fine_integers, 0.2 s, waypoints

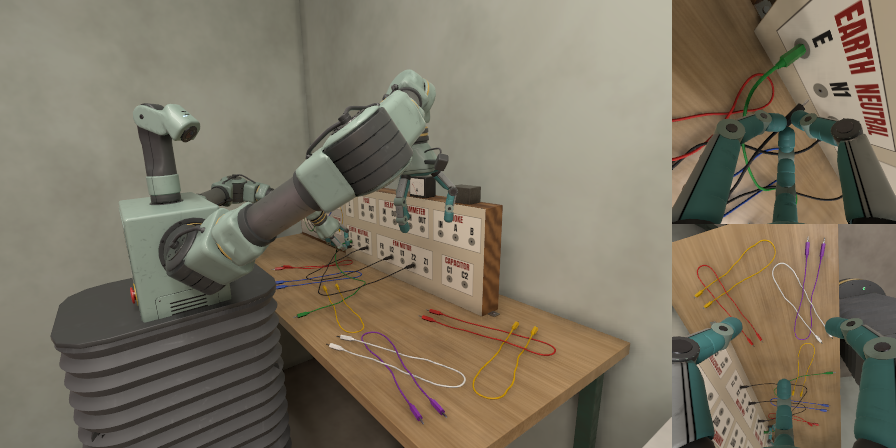R 448 -337 1152, 5 -5 -100, -74 67 -7, 95, tips 0 -56 146, 48 28 147, -47 28 147. L 651 289 901, 60 0 -80, 80 1 60, 6, tips 0 17 147, 9 -1 142, -7 -1 142. Base. Camera -70 -883 1330, 49 84 -24, 85 -52 -6
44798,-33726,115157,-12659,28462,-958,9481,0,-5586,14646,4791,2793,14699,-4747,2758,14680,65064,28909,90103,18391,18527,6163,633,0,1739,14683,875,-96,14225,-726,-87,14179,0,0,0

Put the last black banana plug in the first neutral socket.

44786,-33725,115163,-12658,28459,-948,9514,0,-5629,14655,4782,2787,14685,-4819,2758,14670,66063,28718,90068,18488,18411,6253,0,0,1624,14680,-115,100,13721,356,189,13503,-17,-2,0
